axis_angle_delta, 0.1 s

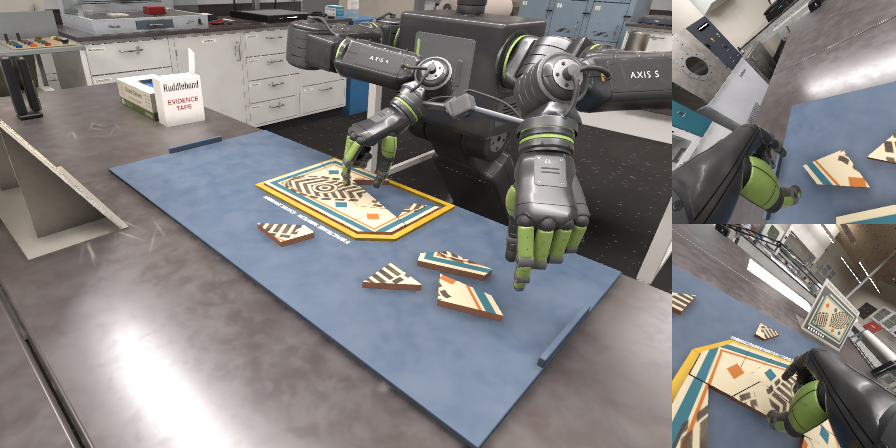R 418 104 57, 19 -6 -98, 94 -29 20, 30, tips 15 15 125, 15 78 125, 6 44 74, -10 40 65, -22 39 59. L 483 456 86, 0 1 -100, -76 -64 -1, 29, tips 15 -16 125, 15 -77 126, 6 -44 74, -10 -40 66, -22 -39 60. Base. Camera 951 663 399, -56 -66 -49, -77 63 2

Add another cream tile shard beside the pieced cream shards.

right position: 0.2 -1.0 2.8; rotation: 0.07 0.13 0.99 1.5; gripper: 3.0; thumb: 0.0 0.0 0.0; index: 0.0 -0.1 0.0; middle: 0.0 0.0 0.1; ring: 0.0 0.0 0.0; little: 0.0 0.0 0.1
left position: 0.5 -1.2 -0.9; rotation: 0.02 -0.02 -1.00 4.9; gripper: 4.1; thumb: 0.0 0.8 0.0; index: 0.0 -0.8 0.0; middle: 0.0 0.0 0.0; ring: 0.0 0.0 0.0; little: 0.0 0.0 0.0
base: 0.0 0.0 0.0
